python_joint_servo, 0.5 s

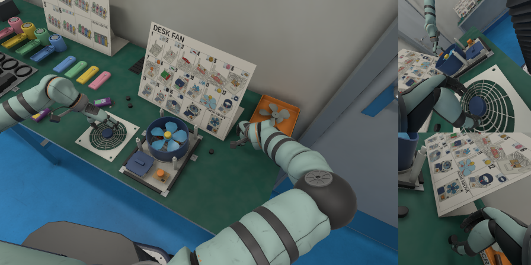R joints 91 75 -114 85 -92 18 -166, 587 -373 39, 0 0 -100, 97 25 0, 30, tips 12 18 104, 17 60 106, 3 60 105. L joints 53 43 -41 88 -118 83 111, 517 121 45, 0 0 -100, -9 100 0, 54, tips 12 -6 104, 17 -72 105, 3 -73 105. Torso joints 224. Base. Camera 127 -276 738, 54 7 -84, 19 -98 4
right.servo_j([1.590, 1.301, -1.998, 1.485, -1.606, 0.312, -2.889])
right.gripper.move(0.030)
right.move_thumb(0.012, 0.018, 0.104)
right.move_index(0.017, 0.060, 0.106)
right.move_middle(0.003, 0.060, 0.105)
left.servo_j([0.933, 0.755, -0.709, 1.539, -2.061, 1.454, 1.930])
left.gripper.move(0.054)
left.move_thumb(0.012, -0.006, 0.104)
left.move_index(0.017, -0.072, 0.105)
left.move_middle(0.003, -0.073, 0.105)
torso.move(0.224)
base.move(0.000, 0.000, 0.000)

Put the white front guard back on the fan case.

right.move_thumb(0.012, 0.017, 0.104)
right.move_index(0.018, 0.061, 0.106)
right.move_middle(0.003, 0.061, 0.105)
left.servo_j([0.903, 0.726, -0.725, 1.496, -2.068, 1.411, 1.901])
